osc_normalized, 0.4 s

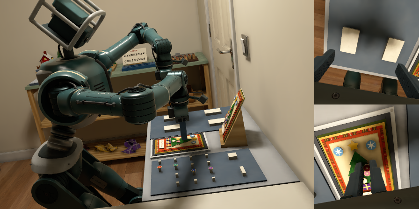R 410 -135 42, -1 2 -100, 0 -100 -2, 13. L 376 116 123, -1 0 -100, 0 -100 0, 110. Base. Camera 388 -1293 535, -5 95 -30, 99 0 -15

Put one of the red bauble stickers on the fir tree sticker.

[-0.006, 0.072, 0.001, -0.003, 0.007, 0.000, 0.83, 0.000, 0.000, 0.000, 0.000, 0.000, 0.000, -0.99, 0.000, 0.000, 0.000]
